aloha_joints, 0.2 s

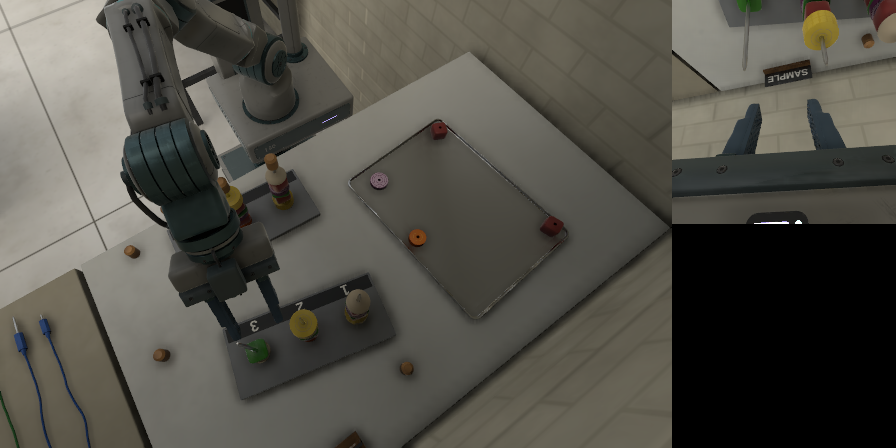R joints 58 35 58 64 -29 58 -1, 684 -270 235, 60 -8 -80, 13 99 0, 46. Torso joints 352. Base. Camera 804 -213 712, -35 20 -92, 51 86 -1
[1.012, 0.612, 1.006, 1.116, -0.505, 1.008, -0.013, 0.42, 0.352, 0.000, 0.000, 0.000]

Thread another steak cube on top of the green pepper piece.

[0.960, 0.563, 1.003, 1.157, -0.493, 1.004, 0.036, 0.42, 0.352, 0.000, 0.000, 0.000]
